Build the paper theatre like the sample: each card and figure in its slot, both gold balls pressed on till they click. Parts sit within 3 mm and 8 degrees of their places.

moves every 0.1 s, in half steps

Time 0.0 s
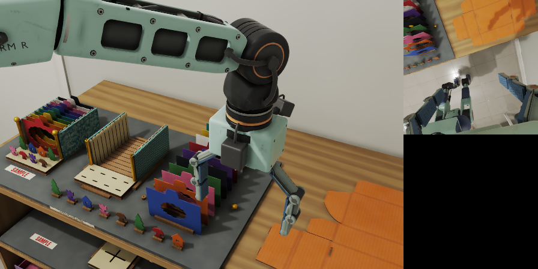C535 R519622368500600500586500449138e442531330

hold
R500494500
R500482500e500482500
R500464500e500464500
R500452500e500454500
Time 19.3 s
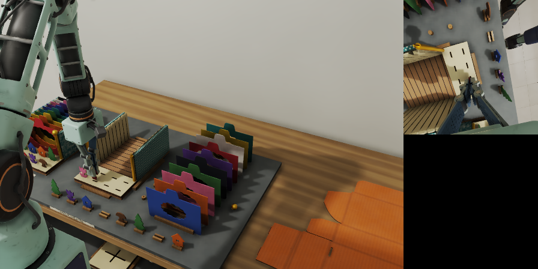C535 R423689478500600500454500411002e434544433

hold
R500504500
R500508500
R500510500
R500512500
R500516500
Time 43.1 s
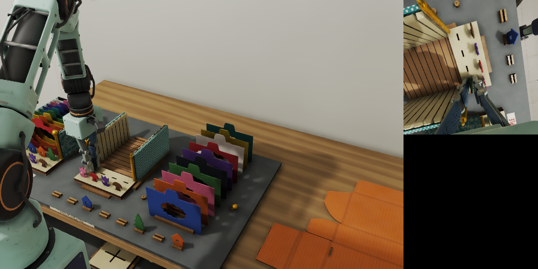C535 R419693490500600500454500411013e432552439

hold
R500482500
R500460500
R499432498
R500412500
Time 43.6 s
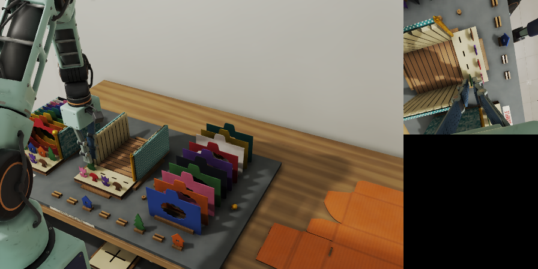C535 R419682490500600500454500411013e432547435

R500404500
R500414496498500501507e511456456
R502436486e511464462
R507460471
R506484445
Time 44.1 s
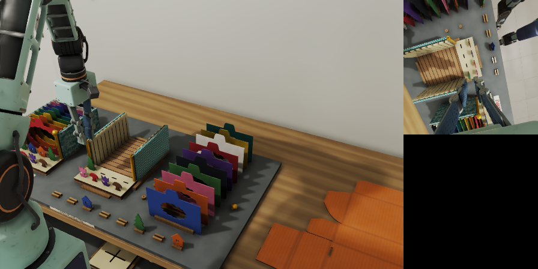C535 R420665487499600500453500412020e434535424

R510504419
R514518404
R513526402
R512536409
R510546419
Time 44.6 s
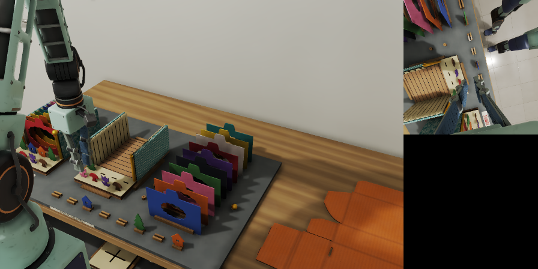C535 R423671461499600500454500411020e433527414

R508556439499498498500
R505560458
R503554477
R500540491
R501522497
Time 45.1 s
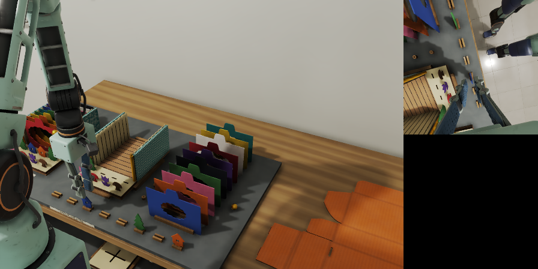C535 R424684453500600500454500411020e431532421

R501506502
hold
hold
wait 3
R497522499
R497544499500502500500
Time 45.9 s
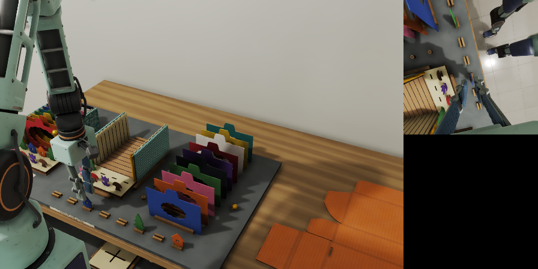C535 R424686453500600500454500411020e430533423

R498548501
R500536500500500500480
R499520498
hold
hold
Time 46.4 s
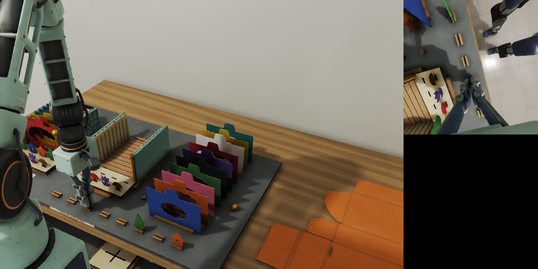C535 R423694453500600500454500411003e428539429

R500500500
hold
hold
hold
R501480502e515486484
R502458504
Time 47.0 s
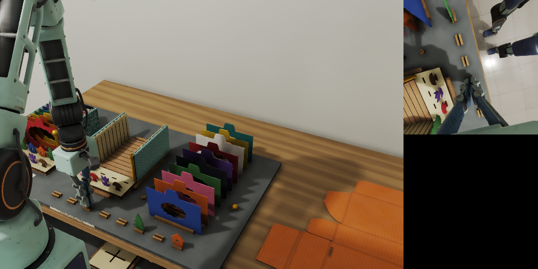C535 R423693453500600500454500411002e429538428

R503436512
R501426522
R504426542
R508434562
R509448579
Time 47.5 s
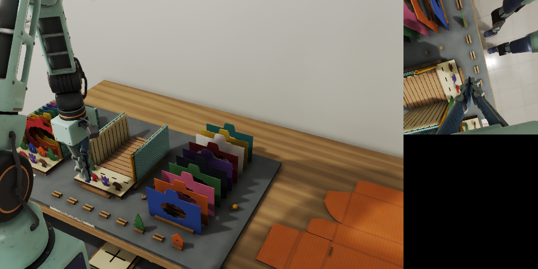C535 R424674462500600500454500411002e434529417

R510456594
R509474593
R509494579e516530535
R507520558
R505544540
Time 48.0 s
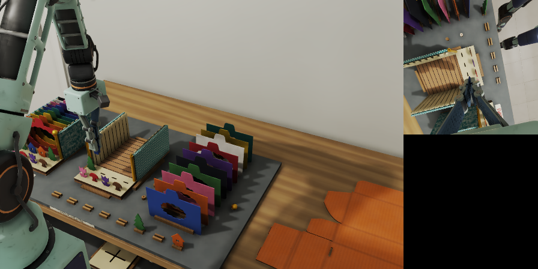C535 R427670483500600499454499411002e437536424

R504572523
R501584508
R501572502
R500548500
R499524498
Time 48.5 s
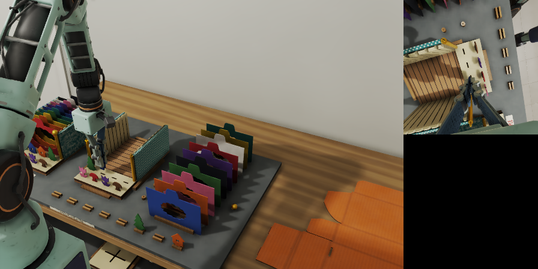C535 R427688486500600500454500411002e437547435

R499508498
hold
hold
hold
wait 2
R498504501
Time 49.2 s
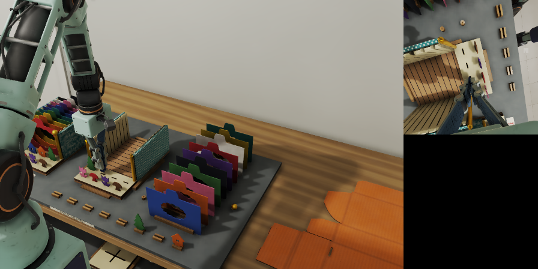C535 R427689486500600500454500411002e437547435

R498508501
R498512501499500498500
R500512500
R500516500
R500520500
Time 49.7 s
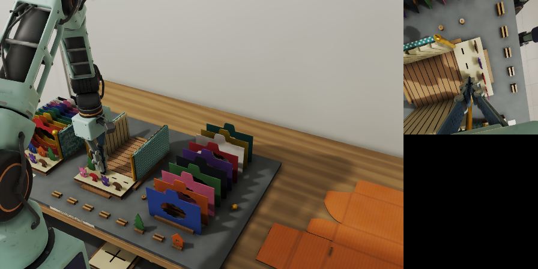C535 R427692486501600500454500411002e436549437

hold
R498504501
hold
hold
R500502500500500500510
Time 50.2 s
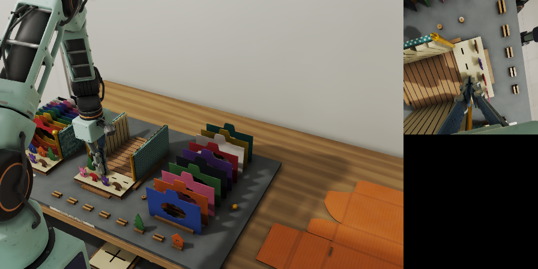C535 R427693486501600500454500411003e435550437

R500502500500500500507
hold
hold
hold
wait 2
R500480500
